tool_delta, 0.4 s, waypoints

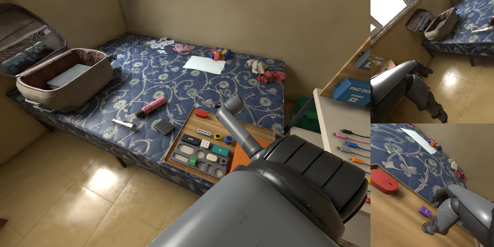R 251 643 587, 0 100 -1, 40 1 92, 53, tips 17 12 124, 27 82 125, 6 81 125, -13 40 66. L -573 390 -57, 0 100 0, 62 0 -79, 96, tips 17 13 122, 29 -106 123, 6 -107 125, -18 -107 121. Base. Head -38 50. Camera 723, 0 77 64, 100 0 0

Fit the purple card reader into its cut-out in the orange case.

R503523522499500500501t500500500i500500500m500499500r500500500 L500500500 B500500500 E500500
